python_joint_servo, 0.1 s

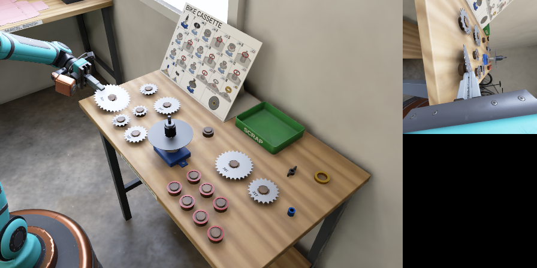R joints -34 8 117 -60 97 -139, 602 135 45, 16 -92 -35, 7 -34 94, 1. Base. Camera 97 -847 789, 54 49 -69, 68 -73 0
arm.servo_j([-0.594, 0.144, 2.035, -1.040, 1.685, -2.429])
arm.gripper.move(0.001)
base.move(0.000, 0.000, 0.000)

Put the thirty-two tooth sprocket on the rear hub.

arm.servo_j([-0.595, 0.138, 2.031, -1.043, 1.692, -2.437])
arm.gripper.move(0.000)
